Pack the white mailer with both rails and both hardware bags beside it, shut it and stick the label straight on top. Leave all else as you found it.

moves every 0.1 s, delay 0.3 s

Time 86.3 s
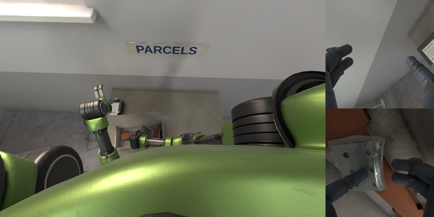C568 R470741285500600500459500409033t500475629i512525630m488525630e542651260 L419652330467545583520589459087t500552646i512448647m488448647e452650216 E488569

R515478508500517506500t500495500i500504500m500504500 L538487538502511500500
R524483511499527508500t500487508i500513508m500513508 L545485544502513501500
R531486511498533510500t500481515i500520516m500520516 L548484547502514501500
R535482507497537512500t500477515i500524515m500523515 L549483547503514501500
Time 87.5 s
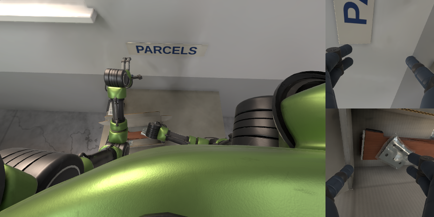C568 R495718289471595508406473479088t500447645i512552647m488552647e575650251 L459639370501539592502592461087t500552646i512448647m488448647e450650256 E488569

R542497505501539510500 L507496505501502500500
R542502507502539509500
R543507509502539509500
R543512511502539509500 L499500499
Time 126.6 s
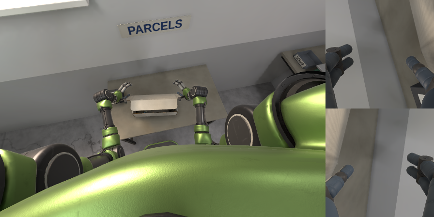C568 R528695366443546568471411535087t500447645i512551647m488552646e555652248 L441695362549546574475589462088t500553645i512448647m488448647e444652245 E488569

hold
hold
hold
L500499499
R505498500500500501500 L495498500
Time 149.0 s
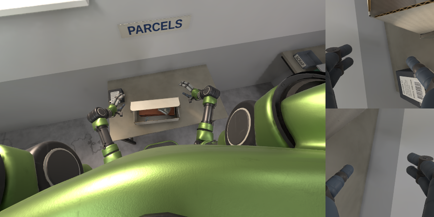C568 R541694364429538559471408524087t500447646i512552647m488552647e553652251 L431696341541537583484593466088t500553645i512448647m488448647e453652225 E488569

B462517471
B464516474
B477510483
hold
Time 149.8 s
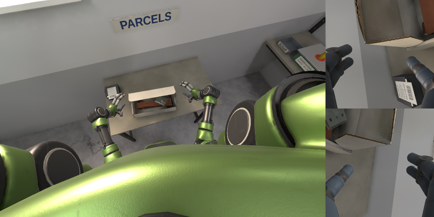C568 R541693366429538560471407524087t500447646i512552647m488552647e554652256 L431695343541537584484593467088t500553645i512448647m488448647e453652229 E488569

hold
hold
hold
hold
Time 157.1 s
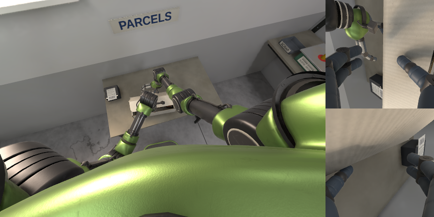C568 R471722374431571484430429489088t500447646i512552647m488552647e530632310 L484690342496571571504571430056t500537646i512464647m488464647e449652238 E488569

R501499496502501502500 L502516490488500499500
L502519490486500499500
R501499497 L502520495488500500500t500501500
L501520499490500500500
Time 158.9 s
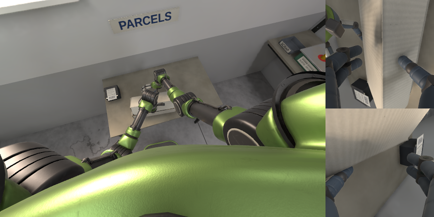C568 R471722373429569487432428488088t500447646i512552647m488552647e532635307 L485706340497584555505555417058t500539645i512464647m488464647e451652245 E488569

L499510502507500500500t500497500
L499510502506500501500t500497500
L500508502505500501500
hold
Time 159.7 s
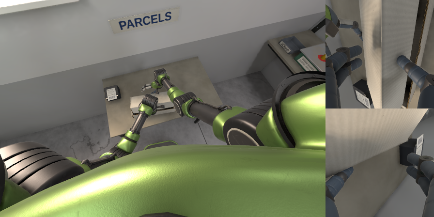C568 R471722374429569487432428488088t500447646i512552647m488552647e532635307 L484711341496579562504562421056t500537645i512464647m488464647e450652241 E488569

L499507499505501500500
L500512496506501500500
L501515494506501500500t500498500
L501517492
L501517491502500500500t500499500
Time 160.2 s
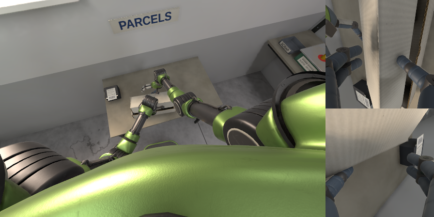C568 R471722373429569487432428488088t500447646i512552647m488552647e532635307 L484712340497577563504564423056t500536646i512464647m488464647e449652239 E488569

L502515491498500500500
R500499498 L502512491494500500500i500502500
R500497499 L502511490493500500500t500499500i500503500
R500492500500501501500 L503511489493500500500i500502500
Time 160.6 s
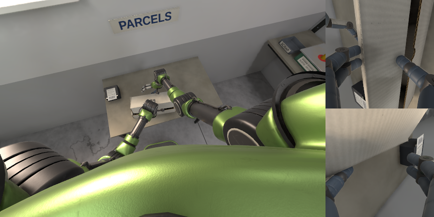C568 R471722373429569487432428488088t500447646i512552647m488552647e532635307 L484717338497575566503566425057t500536646i512462647m488463647e448652237 E488569

R500481503502501503500 L503516489495500500500t500496499i500504499m500504499
R501471505503502504500 L502521490t500501500i500504500m500503500
R508468505 L501524492i500504500
R518469504 L501525494t500504500i500504500
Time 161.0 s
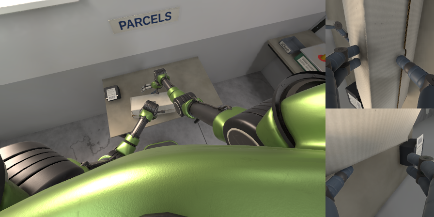C568 R471721373429569487432428488088t500447646i512552647m488552647e533636305 L485721334497580560504560420058t500536646i512461647m488462647e449652238 E488569

R534474503 L501523497t500502500i500505500m500503500
R546477503 L500519498
R548482503 L500513499m500503500
R541486502 L500508499i500504500m500503500
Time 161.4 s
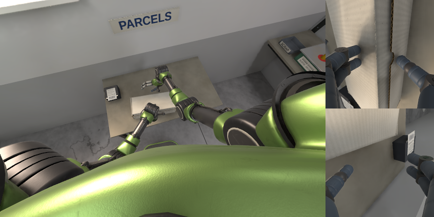C568 R474711375427567490434426488088t500447646i512552647m488552647e537640301 L486729332497581559504559420058t500537645i512462647m488462647e449652239 E488569

R526492500
hold
Lm500504500
hold
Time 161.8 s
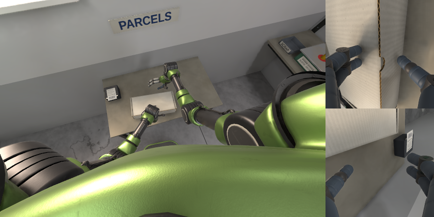C568 R489705377426567490434426488088t500447646i512552647m488552647e543643298 L485733332497580560504560420057t500538645i512463647m488463647e449652239 E488569

Li500505499
L500503499m500505499
L500497499i500506499
L499486499i500506500m500506500
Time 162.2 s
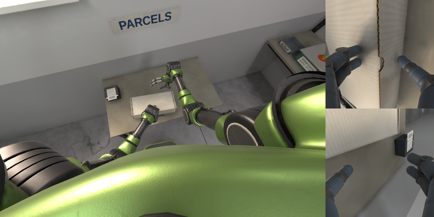C568 R491705377427567490434426488088t500447646i512552647m488552647e544643298 L486733332497580560504560420058t500538645i512463647m488463647e449652239 E488569

L498468499499500500500
L497448500i500500501m500501500
L493435499502499500500i500497500m500497500
L488430500503498500500i500496500
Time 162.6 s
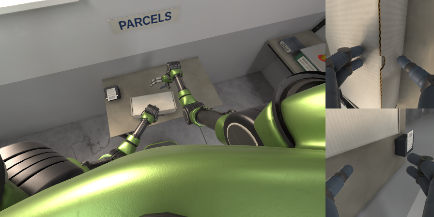C568 R491705377427567490434426488088t500447646i512552647m488552647e544643297 L485729332497581559503559420053t500538645i512468646m488467646e449652238 E488569

L476435502505497501500
L463444505507496501500
L449462507510496502500t500492500i500509500m500509500
L439483509512495502500t500488500i500512500m500512500
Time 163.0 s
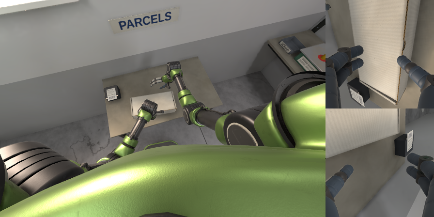C568 R491705377427567490434426488088t500447646i512552647m488552647e544643298 L482708332496579561505561421056t500538645i512465646m488465646e446652234 E488569

R500499499 L433502511513495503500t500488500i500512500m500512500
L432514513514494503500t500492500i500506500m500506500
L432519514515494504500t500494498i500505499m500505499
L432520515515494504500t500497500i500503500m500502500
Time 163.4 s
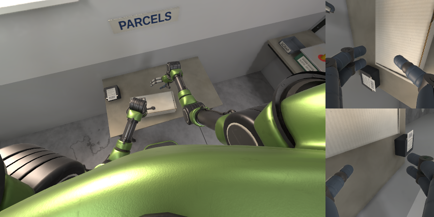C568 R491705377427567490434426488088t500447646i512552647m488552647e544643297 L466699335493572569507569428040t500530645i512472647m488473646e445652228 E488569

L432516517516494504500t500494499i500504499m500504499
L431512519517494504500t500487496i500510497m500510497
L431508519518493504500t500499500i500501500m500501500
L431507519518493504500t500494498i500506499m500506499
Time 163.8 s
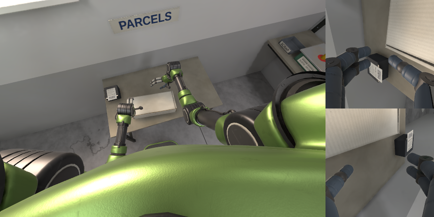C568 R491705377427567490434426488088t500447646i512552647m488552647e544643298 L440705342485558580509582443026t500522645i512479646m488479646e447651221 E488569

L431510518517494504500t500506503i500496502m500496502
L432514517516494503500
L439516514514495503500
L451515510511495502500
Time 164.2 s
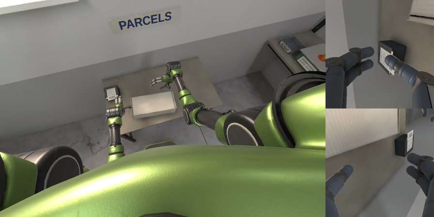C568 R491705377427567490434426488088t500447646i512552647m488552647e544643298 L416708348477540589509592461015t500516643i512484645m488484645e450652224 E488569

L467511506507497501500
L482505503504498501500
hold
L499500499
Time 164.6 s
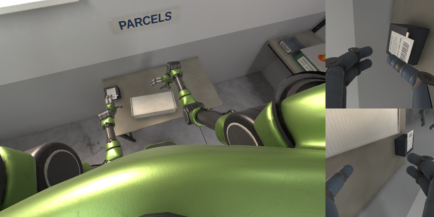C568 R491705377427567490434426488088t500447646i512552647m488552647e544643297 L398712352472527592508596474024t500521646i512480646m488480646e449652232 E488569

hold
hold
hold
hold
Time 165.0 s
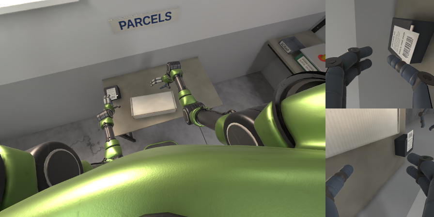C568 R491705377427567490434426488088t500447646i512552647m488552647e544643298 L396713353471525592508597476024t500521646i512480646m488480646e448652233 E488569

L499508503
L498516506
L497525508
L497530509
L498532506
L499529503
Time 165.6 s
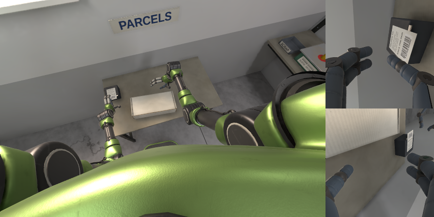C568 R491705377427567490434426488088t500447646i512552647m488552647e544643298 L396716354471526592508597476024t500521646i512480646m488480646e447652236 E488569

L499524502
L499517503
L498510507
L498506509
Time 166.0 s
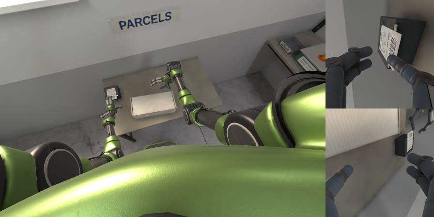C568 R491705377427567490434426488088t500447646i512552647m488552647e544643297 L395727356471525592507597476024t500521646i512480646m488480646e444652243 E488569

L497503511
L497502510
L497500507
hold
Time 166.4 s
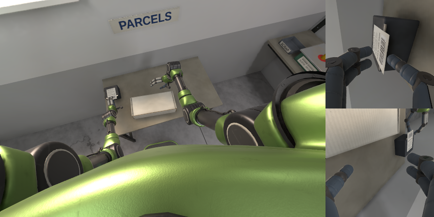C568 R491705377427567490434426488088t500447646i512552647m488552647e544643297 L394731359471525592507597476024t500521646i512480646m488480646e442652247 E488569

L500499500
Lt500499500
Lt500496499i500502500m500502500
Lt500496500i500503500m500503500
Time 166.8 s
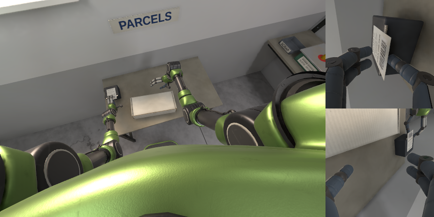C568 R491705377427567490434426488088t500447646i512552647m488552647e544643297 L393731361471526592508597476024t500521646i512480646m488480646e440651250 E488569

Lt500498500i500502500m500501500
Lt500495499i500504499m500504499
L500498499t500499500i500501500m500501500
Lt500496498i500503499m500503499
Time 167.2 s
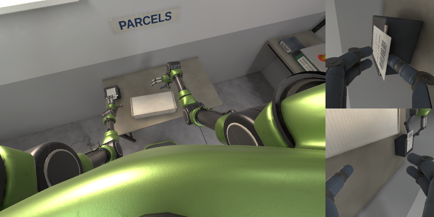C568 R491705377427567490434426488088t500447646i512552647m488552647e544643297 L393731361471526592508597476019t500518645i512482646m488482646e440651250 E488569

Lt500501500i500499500m500499500
L501500499t500498500i500502500m500501500
L501500499t500495499i500504499m500503499
Lt500493498i500505499m500505499
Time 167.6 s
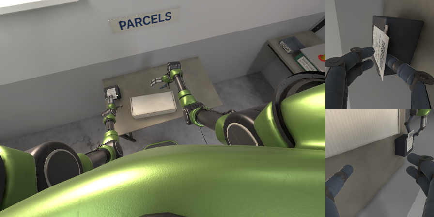C568 R491705377427567490434426488088t500447646i512552647m488552647e544643297 L393731361471526592508597476014t500515644i512484646m488484646e440651250 E488569

Lt500502501i500501501m500501501
Lt500502501i500499501m500499501
L500500498t500499500i500502500m500501500
L500502498t500497501i500504500m500504500
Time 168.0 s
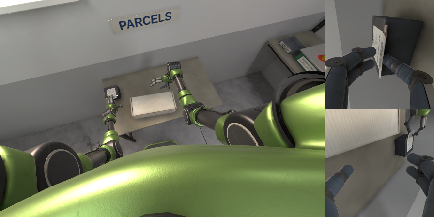C568 R491705377427567490434426488088t500447646i512552647m488552647e544643297 L394731361471526592508597476006t500510643i512487645m488487645e440651250 E488569

L501503498
L501503498t500498501i500504501m500503501
Lt500496500i500504500m500504500
Lt500495500i500505500m500504500
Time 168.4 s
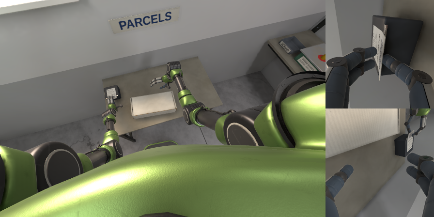C568 R491705377427567490434426488088t500447646i512552647m488552647e544643297 L393732361471526592508597476005t500510645i512489646m488488646e440651250 E488569

Li500505500m500505500
Lt500499500i500501500m500499500
Lt500497498i500503498m500502499
Lt500493497i500505497m500504498
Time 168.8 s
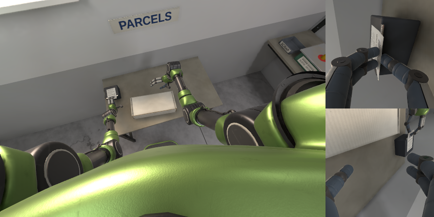C568 R491705377427567490434426488088t500447646i512552647m488552647e544643297 L394733361471526592508597476000t500507646i512491647m488491647e440651250 E488569

Lt500492495i500507496m500506497
Lt500492496i500507497
R502499496 L500495500i500508497m500507497
R505499490500499501500 L500487500m500506498
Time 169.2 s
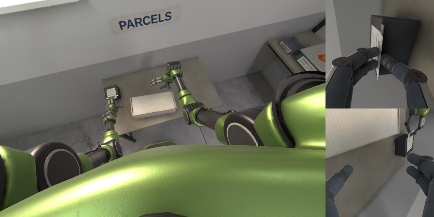C568 R491705377427567490434426488088t500447646i512552647m488552647e544643297 L394733361471526592508597476000t500507645i512492647m488491647e440651251 E488569

R509499480499499500500 L500478501
R513500470499498500500 L500472502
R514499467498498500500 L500468502
R512500471 L500464502i500506498
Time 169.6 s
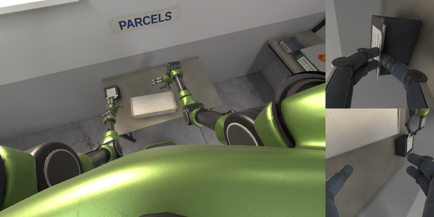C568 R492705375426567489434426488088t500447646i512552647m488552647e545644295 L393730361471526592508597476000t500506645i512493646m488492646e441651248 E488569

R508499480499499500500 L505464500500501500500
L514467498499501500500
L530474494497502499500
L547483490496502499500
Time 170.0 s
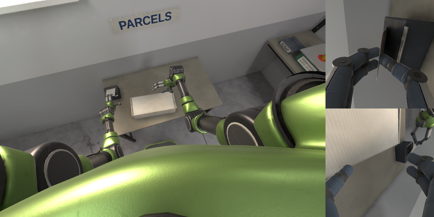C568 R496705366427567487434426488088t500447646i512552647m488552647e548648287 L393720362471526592508597475000t500506645i512493646m488492646e443652244 E488569

L560490486495503499500
L567493484495503499500
L569493483495504499500
L569493483495504499500
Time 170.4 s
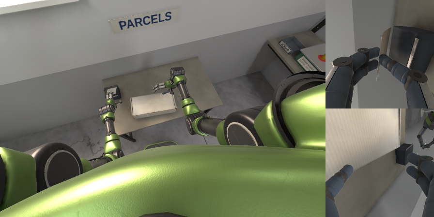C568 R497705364427567487434426488088t500447646i512552647m488552647e548648285 L404712360473530592508595471000t500506645i512493647m488492646e447652235 E488569

L568493483496504498500
L568493484496503498500
L568493484496503498500
L568493484496503499500
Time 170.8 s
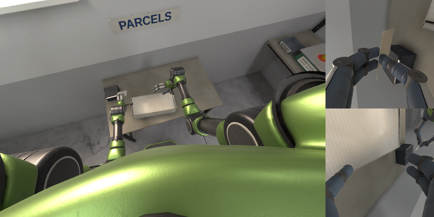C568 R497705364427567487434426488088t500447646i512552647m488552647e548648286 L427710355477536590508593465000t500506645i512493647m488492646e448652227 E488569

L568495483496503499500
L569497483495503499500
L569499483495503498500
L568501484494502498500
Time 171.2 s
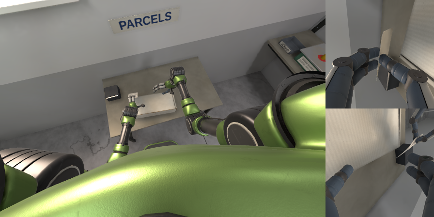C568 R497705364427567487434426488088t500447646i512552647m488552647e548648286 L450708350480541589509591460000t500506645i512493647m488492646e445652224 E488569

L560503485494502498500
L548503489495502499500
L532502492
L517501496498501499500
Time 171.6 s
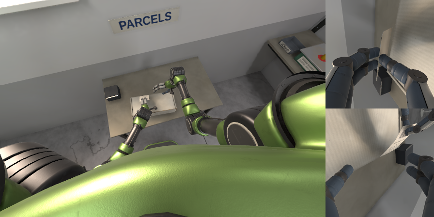C568 R497705364427567487434426488088t500447646i512552647m488552647e548648286 L473708345482546587509589455000t500506645i512493647m488492646e444652229 E488569

hold
hold
hold
L500499499500500500500
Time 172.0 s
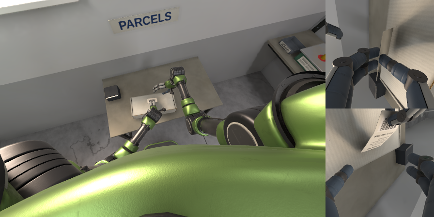C568 R496705364427567487434426488088t500447646i512552647m488552647e548648286 L484709342484549585509587451000t500506645i512493647m488492646e445652232 E488569

hold
L500503499
L500511499499500500500
R496501498 L499517499496500499500
R488504496 L500520498491500498500
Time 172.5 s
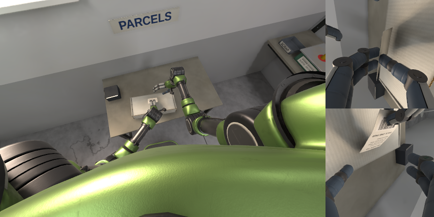C568 R497705364427567487434426488088t500447646i512552647m488552647e548648286 L484709342484550585509587451000t500506645i512493647m488492646e445652232 E488569

R476508494 L500520498487500497500
R464511492 L500521497484500497500
R457514492 L500520497484500497500
R455515491 L500518497486500498500
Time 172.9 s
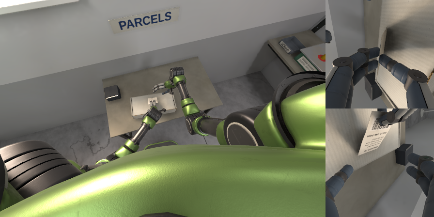C568 R494706364427567487434426488088t500447646i512552647m488552647e547648286 L484714342485555582510583446000t500506645i512493647m488492646e446652234 E488569

R460516492 L500514497489500498500
R468518493
R479518494
R489515496 Lt500494498i500507497m500507497
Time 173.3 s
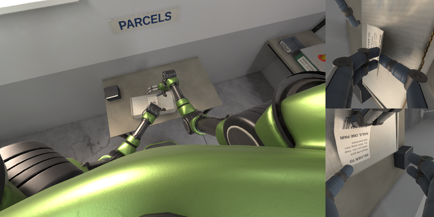C568 R480710361427567486434426488088t500447646i512552647m488552647e542647288 L484722341487569571513572432000t500506645i512493647m488492646e449652239 E488569

R496509498 Lt500497499i500503499m500503499
R499505499 Lt500500499i500500501m500500501
L500498499t500501500i500498500m500498500
Lt500503500i500497500m500497500
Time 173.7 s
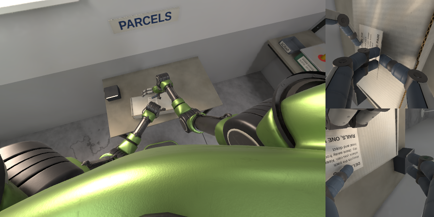C568 R473716359427567486434426488088t500447646i512552647m488552647e540646289 L484723341487572568513570429000t500506645i512493647m488492646e450652240 E488569

Rt500498500 L500499500t500504500i500496499m500496499
Lt500510500i500492500m500492500
Rt500497500 Lt500516500i500488500m500489500
Lt500517500
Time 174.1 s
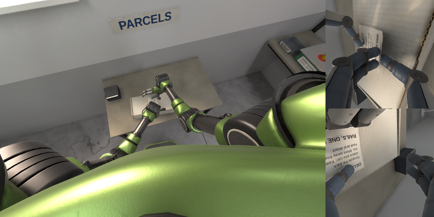C568 R473717360427567487434426488086t500449646i512552647m488552647e539646290 L484723341487572568513570429000t500508645i512491647m488491646e450652240 E488569

Rt500496500 Lt500514500
Lt500509500
hold
Rt500495500 L500498497t500502501
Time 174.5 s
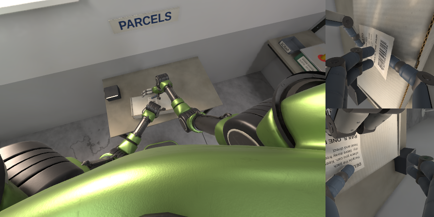C568 R473717360427567487434426488086t500449646i512552647m488552647e539645290 L484723341487572569513570430026t500524645i512480647m488481646e450652241 E488569

Rt500495499 Lt500500501
Rt500494499 Lt500499501
L500498498t500497500m500499500
Lt500497500
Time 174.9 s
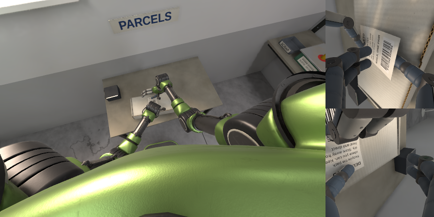C568 R473717360427567487434426488086t500449646i512552647m488552647e539645290 L484723341487572569513570430033t500529645i512479647m488479646e450652240 E488569

Rt500494499 L500498499t500497500
Lt500497500
Rt500493500 Lt500497500
hold
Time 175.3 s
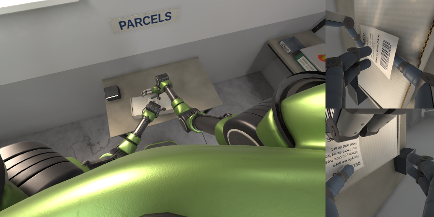C568 R473717360427567487434426488086t500448645i512552647m488552647e539645290 L484722341487572568513570429031t500526646i512479647m488479646e450652240 E488569

Lt500498500
Rt500493499
hold
hold
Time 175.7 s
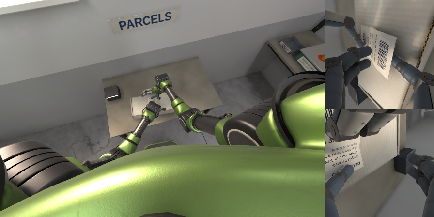C568 R473717360427567487434426488087t500448646i512552647m488552647e539645290 L484722341487572568513570429027t500523646i512479647m488478646e450652240 E488569

Lt500500499
Rt500492499 L500499498t500501499i500498499m500499500
L502499490t500502500i500498500
L503499480t500502500
